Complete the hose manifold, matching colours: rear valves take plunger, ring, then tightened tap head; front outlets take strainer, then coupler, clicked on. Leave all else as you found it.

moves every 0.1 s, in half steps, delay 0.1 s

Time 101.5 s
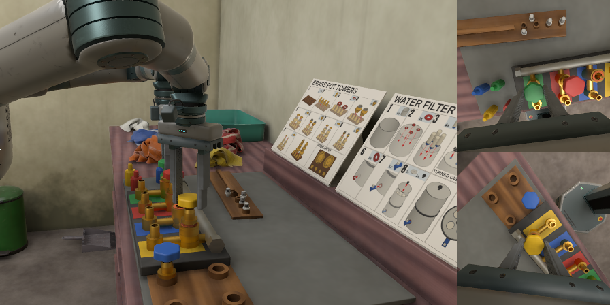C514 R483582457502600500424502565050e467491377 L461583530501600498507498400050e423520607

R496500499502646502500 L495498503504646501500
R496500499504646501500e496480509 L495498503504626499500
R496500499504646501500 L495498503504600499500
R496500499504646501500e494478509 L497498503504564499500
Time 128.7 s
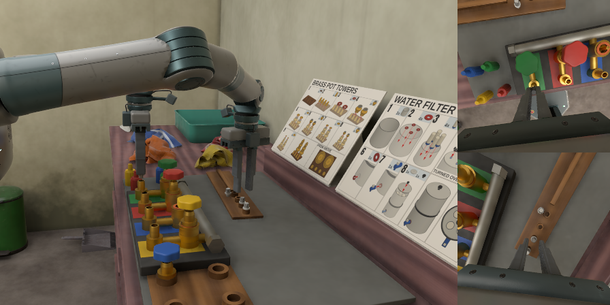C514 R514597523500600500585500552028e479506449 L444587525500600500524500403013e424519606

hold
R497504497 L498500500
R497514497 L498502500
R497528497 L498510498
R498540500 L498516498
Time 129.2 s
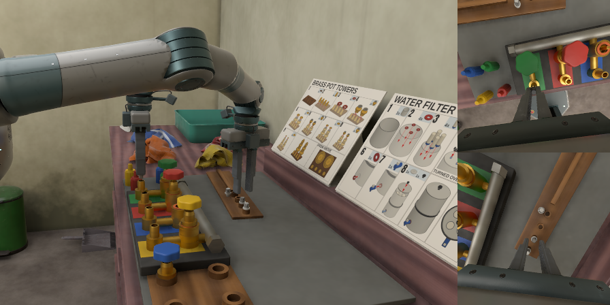C514 R514599523500600500585500552028e479507449 L444587525500600500524500403013e424520607

R498538500 L498518498
R498528500 L498518500
R498514498 L498514500
hold
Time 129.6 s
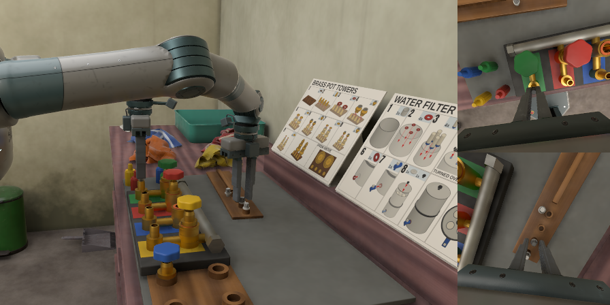C514 R514604523500600500585501552028e480510450 L444591525500600500524500403013e424522606

hold
L498500498
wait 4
L498500498
hold
hold
R498498500500500500481 L498500498500500500511
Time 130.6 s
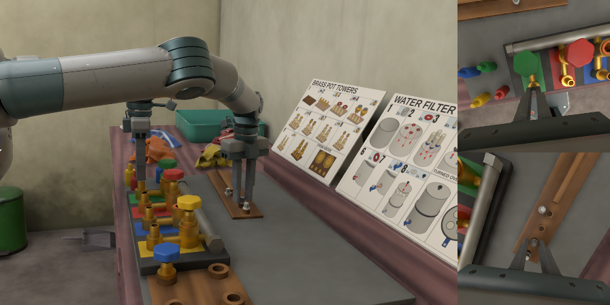C514 R514604523500600500585500552028e480510449 L444591525500600501524500403013e424522606

hold
hold
hold
R498488498500500498496
R497468497
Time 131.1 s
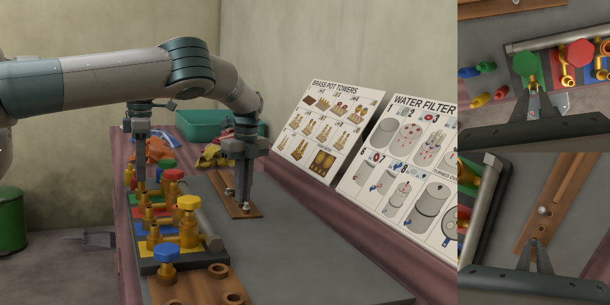C514 R514604523500600499585501552012e480510450 L444591525500600500524500403024e424522606

R490450488
R479438473502496500500
R464434449502494500500
R447434425500492500500
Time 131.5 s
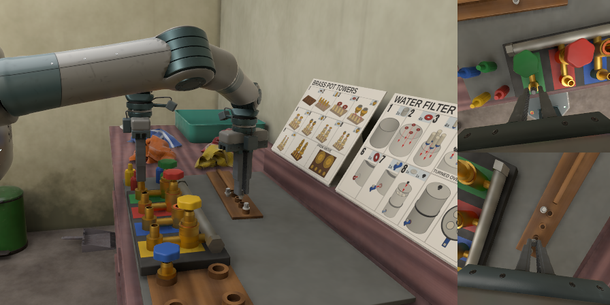C514 R512596520501600500585499553012e479504444 L444591525500600500524500403024e424522606

R435434406500490500500
R427434396500488502500
R423436393500488502500 L498488498
R422438390499488504500e478442387 L498470498
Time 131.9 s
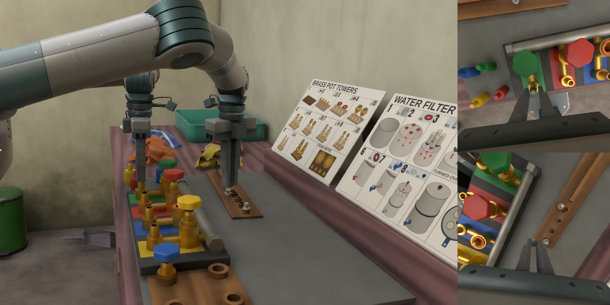C514 R502586505501600501581498558012e478493426 L444591524500600500524500403024e424522606

R422440390498488502500 L502448500
R422444390498488502500 L508428502
R422450390498488502500 L527420508
R422456390500488502500 L554418516
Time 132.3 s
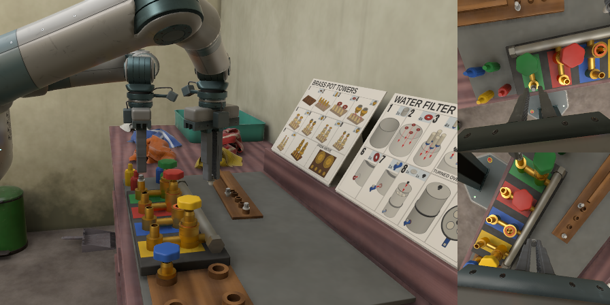C514 R490577487501600501577499563012e474484407 L445582525500600500524500403024e424516606

R422464390500488502500 L581432524
R424472391500488502500 L600452528e501480496
R424486391498488502500 L610476532500500500504e509494488
R423500393498488502500 L615498536e514508485
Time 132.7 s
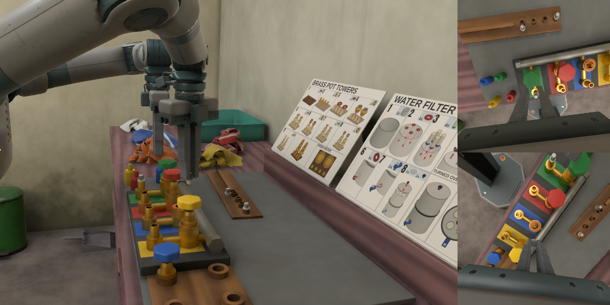C514 R479572470501600501573498568012e467481388 L460573529499600500524500403026e424512605

R424516397498488502500 L617520536e518522482
R431534407498490502500 L618540539e521530478
R445548426500492502500 L618556539
R462562449500494502500 L618568539
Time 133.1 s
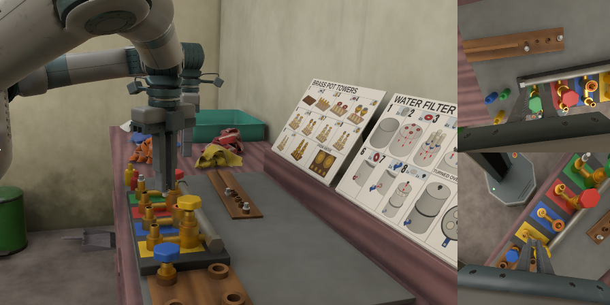C514 R468576455501600501569499573012e462485373 L478577535499600500524500403028e427516602

R478562471 L618574539
R488552487 L615578538
R493534496 L601574535
R494518499 L580570526
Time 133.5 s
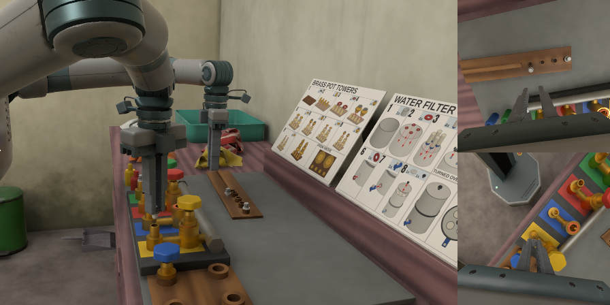C514 R466585451500600500568500574012e463490370 L497589541498600500524500403028e432523596

L555556518
L530542511
R498498502 L513526507
L503514503
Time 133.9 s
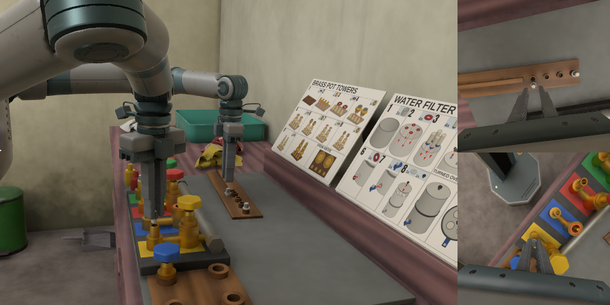C514 R466586450500600501568500574012e463491370 L504597543499600500524500403028e435528592

hold
hold
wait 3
R497498503
R499500504e504494511 L497498503
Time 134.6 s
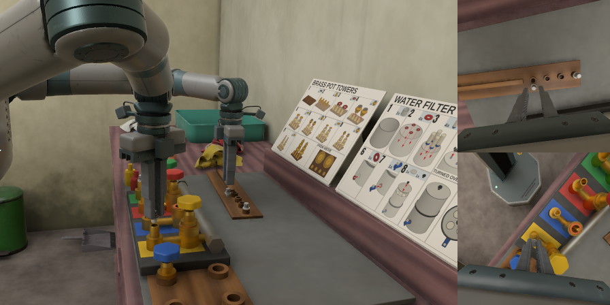C514 R466586451500600501568500574012e463491370 L504598543500600500524500403028e435529592

hold
hold
R498498502
hold
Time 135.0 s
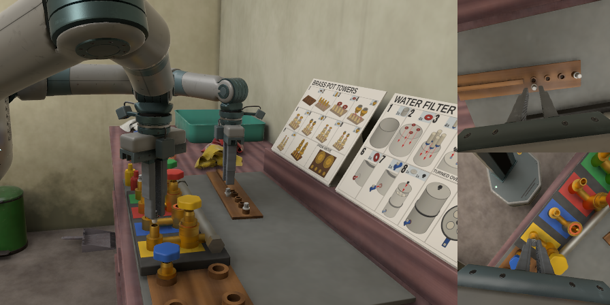C514 R466586451500600500568500574012e463490371 L504598544500600500524500403028e434528592

hold
R496500501 L496504499
R496502501 L496512499e503504495
R496508501 L496526499e503512495
R498514502 L498536502e501520496
R498518502 L498536502e501524496
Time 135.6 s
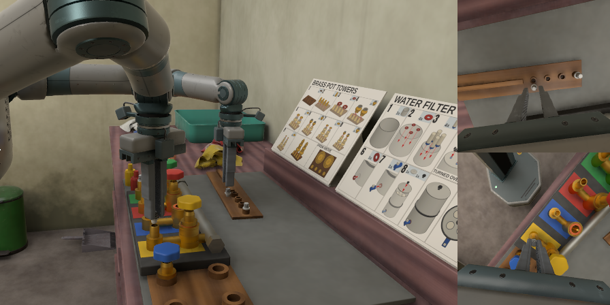C514 R466587451500600501568500574012e463490371 L504600543500600500524500403028e434530592

R498516502 L498526502e503516495
R498512500
R498508500 L496506499
hold
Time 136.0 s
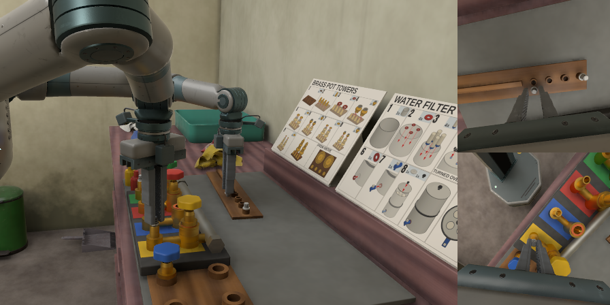C514 R466590451500600500568500574012e464492372 L504605544500600500524500403028e434531592

R498500502
hold
hold
R498498502500500500512 L498498502498500500481
hold
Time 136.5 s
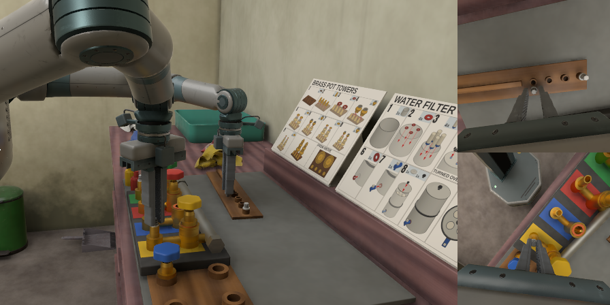C514 R466590451500600500568500574012e464492372 L504605543500600500524500403022e434532592

hold
hold
R498490502 L498488500
R498472502 L498470500500500500496
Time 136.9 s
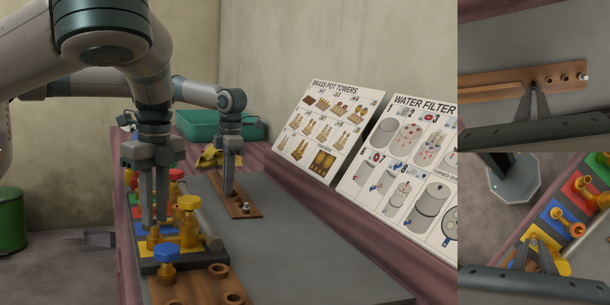C514 R466590451500600500568500574024e464492372 L504605543500600500524500403012e434532593

R498452500 L489448493
R498432500500498500500 L473434482
R499426494500486500500 L450424466
R503426486498466500500 L430418448
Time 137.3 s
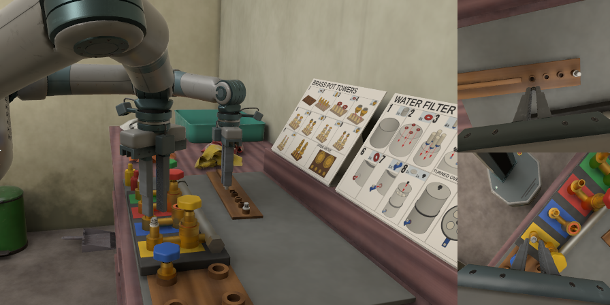C514 R466582451500600501566499575024e461488370 L501596541500600500524500403012e434527594

R508440471498436500500e474492468 L414414436e494450509
R516460456500406500500e473512455 L405414428
R520484445500384500540e475534445 L401418427
R522506439500374500540e478548444 L400422425
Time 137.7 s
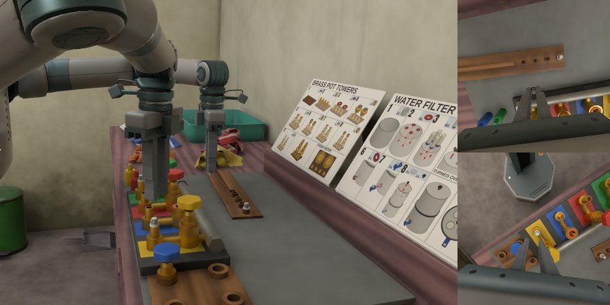C514 R468574445500600500529500596027e457489363 L488583530501600500524500403012e432519595

R524524440500368500540e480556444 L400430425
R524538440500368500512e481560449 L401438427
R523546442500370498500e484576453 L401450427
R520552445498380498500e485576456 L400462427
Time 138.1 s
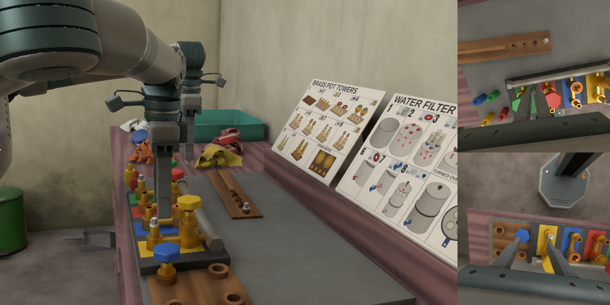C514 R473579435499600501459499591070e453498353 L473572518501600500524500403012e433512593

R517552452498398498500 L400480425
R512544466498428500500 L402500425
R506532481500456500500 L408522433
R502518492500478500500 L424544446
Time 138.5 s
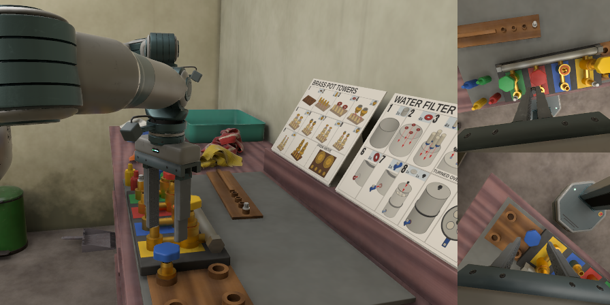C514 R475587429499600500422499563070e452507349 L458571505500600500524500403012e435510587

L445562463
L466570478
L482568490e510542494
L491554496e505530497
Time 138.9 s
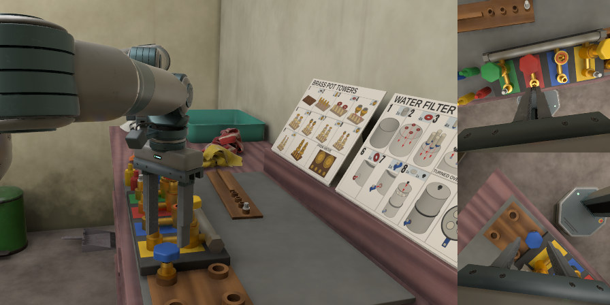C514 R476588429499600500420499560070e451508348 L451582500500600500524500403012e438516584

L496536499e502518498
Le502516500
L498508502
hold
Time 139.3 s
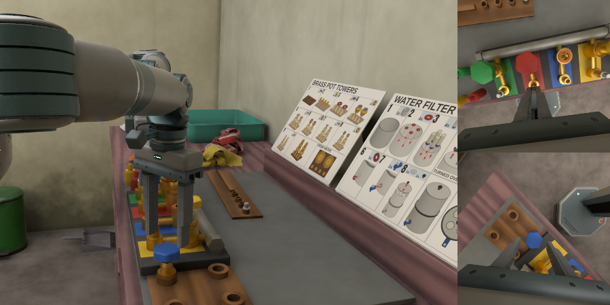C514 R476588428499600500420499560070e451508348 L451586500500600500524500403012e438518584

hold
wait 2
R498500502 L498500502
R498508502 L498502502
R496522501 L498508502
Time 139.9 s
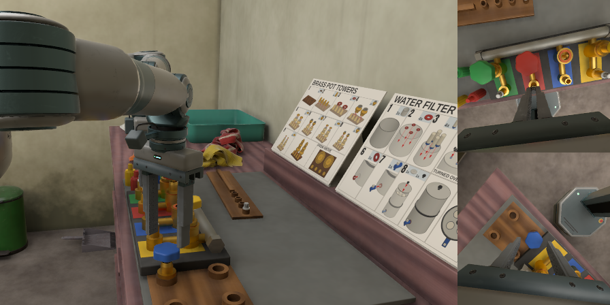C514 R475589429499600500420499560070e452508348 L451587500500600500524500403012e438519584

R496534501 L498514502
R498542502 L498518502
R498542502 L498518500
R498532502 L498514502
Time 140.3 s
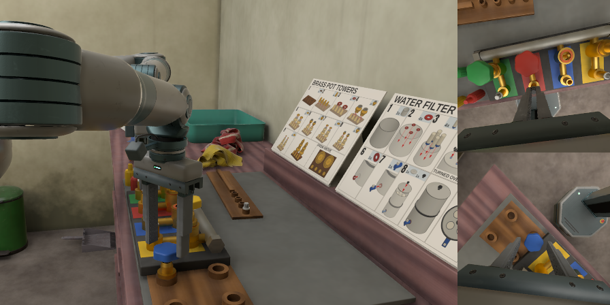C514 R475595429499600500420499560070e453510349 L451590500500600500524500403012e439520584

R498520502 L498508502
L498504502
hold
hold
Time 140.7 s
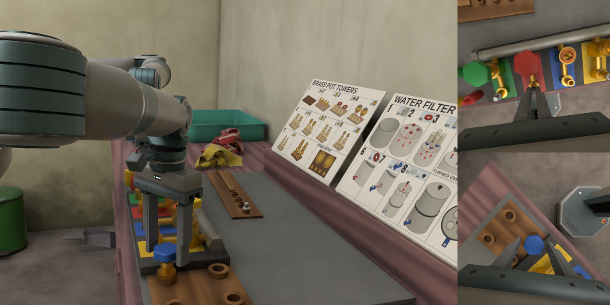C514 R475598429499600500420499560070e453512349 L451591500500600500524500403012e439521584

hold
R498498502500500498460 L498498500500500500512
R498498502500500500460
R498498502500500500460
R498498502500500500490 L498498502
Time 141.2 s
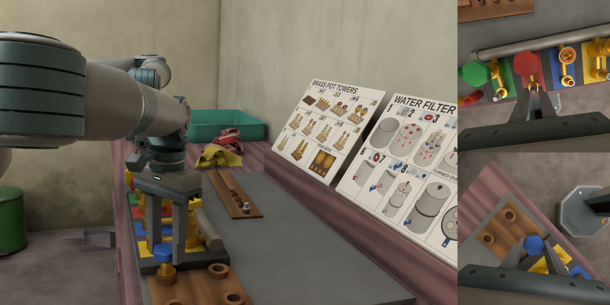C514 R475598429499600500420499560050e453512349 L451591500500600500524500403024e439521584

R498490502500500500490 L497490503
R498476500498500498490 L497474503
R497454503498494498500 L493460515
R496434507500488498500 L486454534
R498414520500466500500e503460515 L478456563
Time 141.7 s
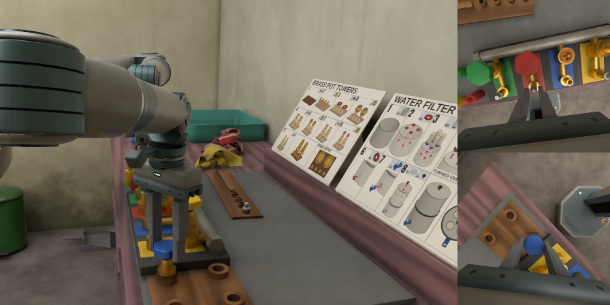C514 R475594429500600500419500559050e452510348 L451587501500600500524500403024e438518586

R500400537500434500500e512452527 L471464592
R500394553498402500500e525444544 L463474613500500500508
R498390565498378500500e531442554 L460484626
R499394569498364500500e534444561 L457492630
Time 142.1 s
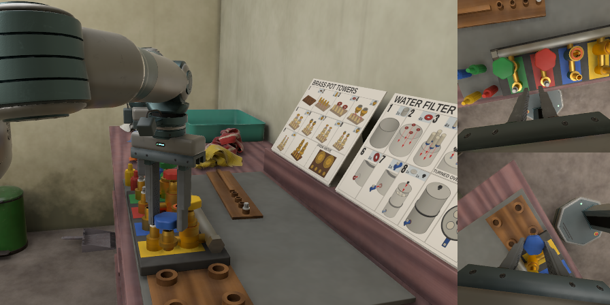C514 R476579434500600500403500525050e455502354 L446582515500600500524499403032e428516601

R498402573500358500500e535452563 L456500632
R498416573500356502500e537462564 L457508630
R498430575500354500500e540472568 L458516626
R500450576500354500500e542480571 L463524613
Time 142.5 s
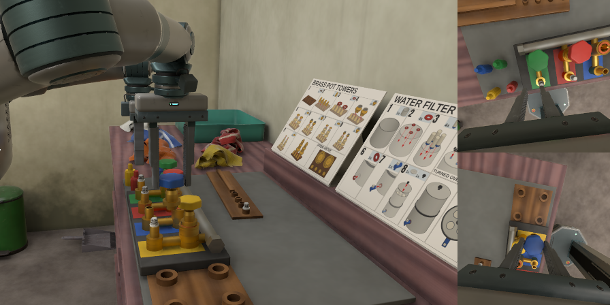C514 R476564446500600500413500450050e460494364 L440582536500600499524499403032e412518619

R500470576500354500500e544492571 L469530592
R500490576500354500500e546504572 L478530563
R500504574500354500500e548516572 L488528536
R500518572500354500500e548524572 L493522515
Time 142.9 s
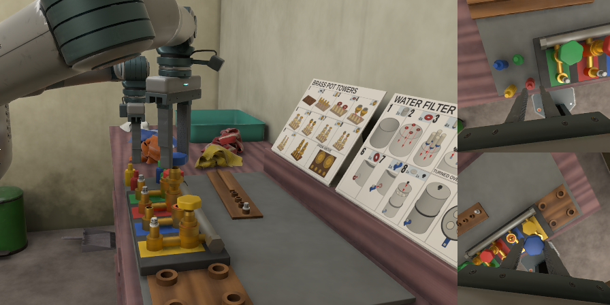C514 R476559458500600500476500403050e467494375 L435587550500600499524499403032e400522628

R499528571500354500500e546532570
R498536573500354500500e546538572
R498542573502354500500e543544575
R499548569502360500500e538542570
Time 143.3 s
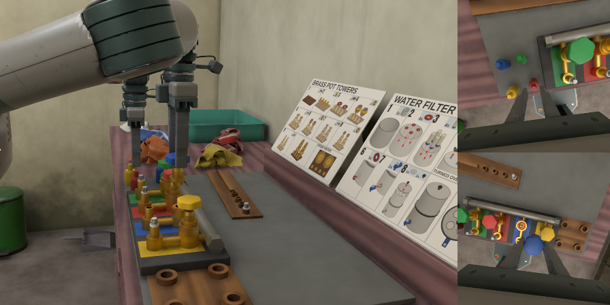C514 R476564469500600500553500415050e474499386 L435589551500600500524500403032e400523628

R500552564502374500500 L498498500
R499548551500398500500
R499540534500430498500 L498498500
R498528520500458498500
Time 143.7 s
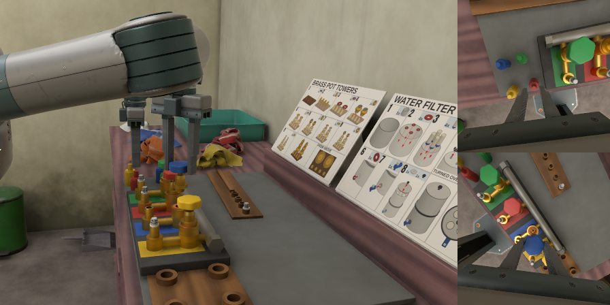C514 R476572479499600499594501466050e478505395 L435589551500600500524500403032e400523628

R496516507
hold
hold
hold
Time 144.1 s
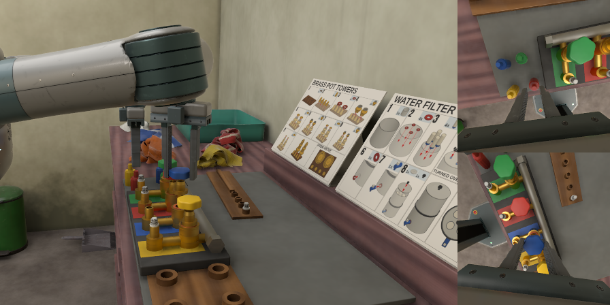C514 R476575481500600500598500479050e479507396 L435589551500600500524500403032e399523628

R498498500
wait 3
R498498498 L498498498
hold
hold
R498500498 L498498498
R499504496
R498516498
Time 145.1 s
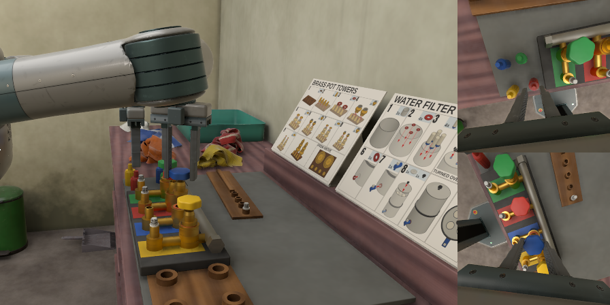C514 R476576481500600500598500478050e479507396 L435589551500600500524500403032e400523628

R498526498
R498532498
R498530498
R498522500
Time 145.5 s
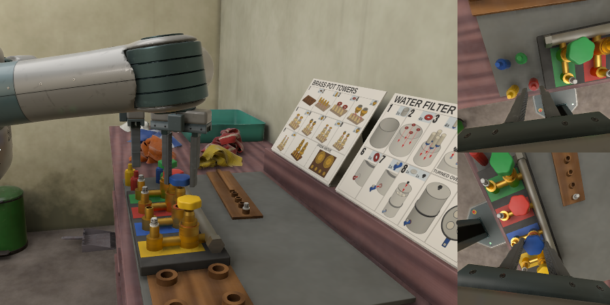C514 R476580481500600500598500478050e479510396 L435589551500600500524500403032e400523628

R498514500
hold
hold
hold
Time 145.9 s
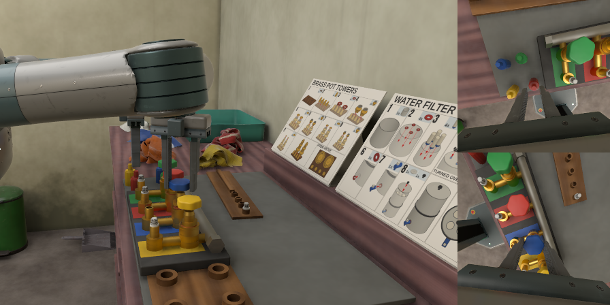C514 R476582481500600500598500479050e480511396 L435589551500600500524500403032e400523628

R498502498500522500500
R498502498500548500500e500496502
R498502498500584500500
R498502498500614500500e498488500
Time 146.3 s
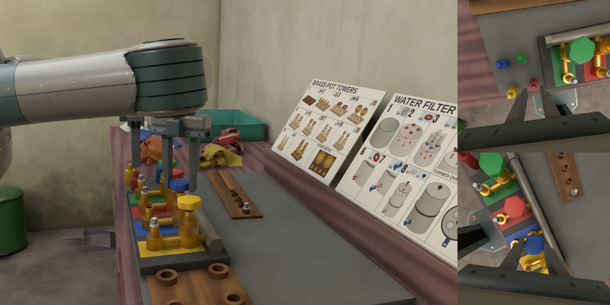C514 R476582481500600500591500459050e479510396 L435589551500600500524500403032e400523628

R498502498500634500500
R498502498502642502500e498488502
R499502496502644502500
R499502496502646502500e497486497
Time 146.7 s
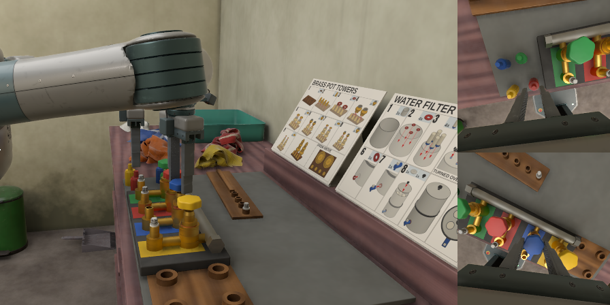C514 R476582481501600500540499408050e479508397 L435589551500600500524500403032e400523628

R501502496502646500500
R501502496502648500500
R501502496502648500500e496484499
R501502496502648500500
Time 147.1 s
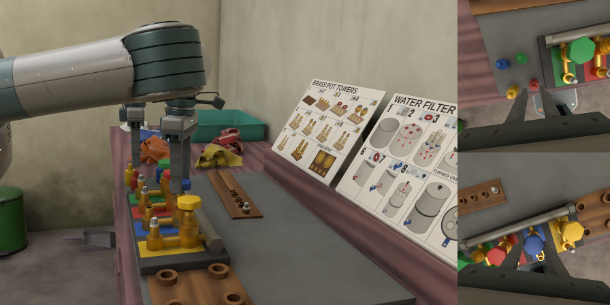C514 R476582481500600500462500408050e479505397 L435589551500600500524500403032e400523628

R501502496502646500500
R499502496500646500500
R499502496500646500500e496480501
R499502496500648500500
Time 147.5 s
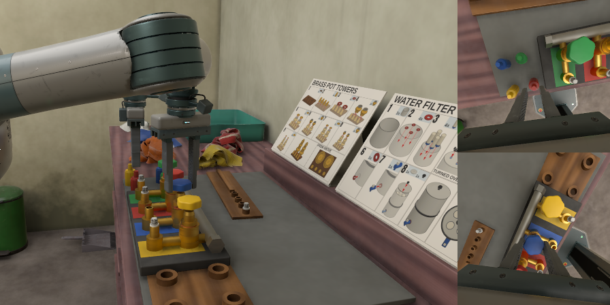C514 R476582481500600500407500463050e478502397 L435589551500600500524500403032e400523628

R499502496500648500500
R499502496500648500500
R499502496500646502500e496480507
R499502496500646502500
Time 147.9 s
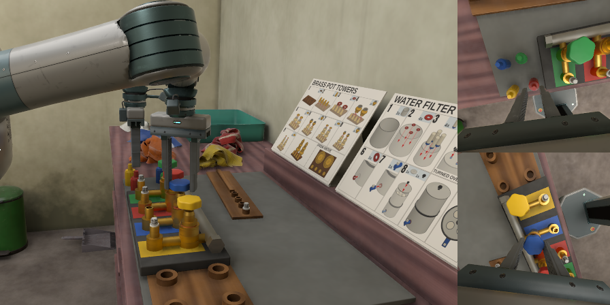C514 R476582481501600500409501541050e477499397 L435589551500600500524500403032e400523628

R499502496500646502500
R499502496502648502500e495480505
R499502496502648502500
R497502495502648502500
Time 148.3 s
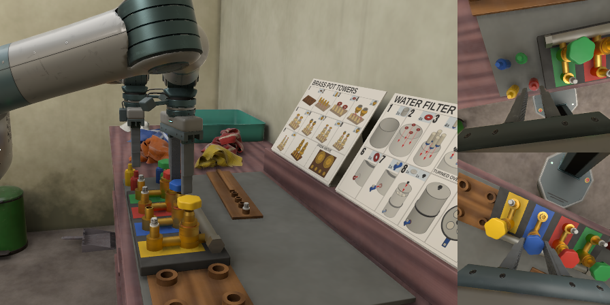C514 R476582481501600499465501594050e476495399 L435589551500600500524500403032e400523628

R497502495502646500500e495482503
R497502495502646500500
R499502496502646500500e493476505
R499502496502644500500
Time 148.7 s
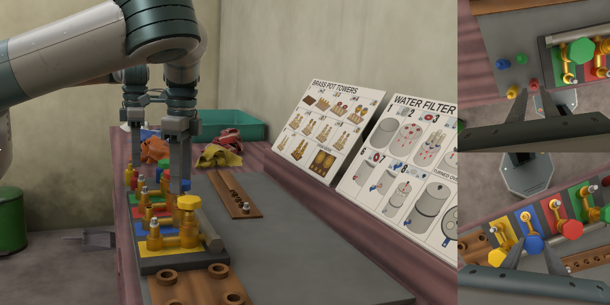C514 R476582481500600499543501590050e475491400 L435589551500600500524500403032e400523628

R499502496502626500500
R498502498500600500500
R498500498500564500500
hold
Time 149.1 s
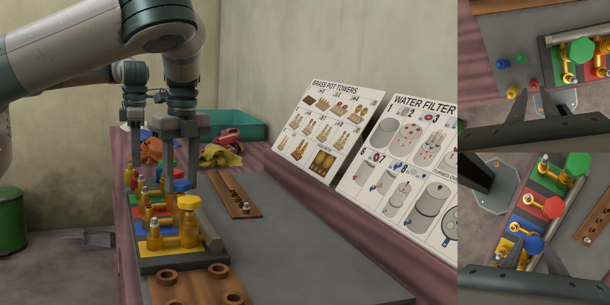C514 R476582481500600500586500551050e474488400 L435589551500600500524500403032e400523628

hold
R499500496500506500500
hold
hold
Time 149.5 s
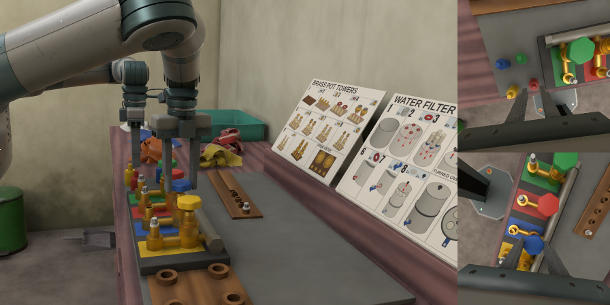C514 R476582481500600500589500546050e474488400 L435589551500600500524500403032e400523628

R498502498500456500514e504508501
R498502498500410500500
R498500498500372500500
R498498500500356500500
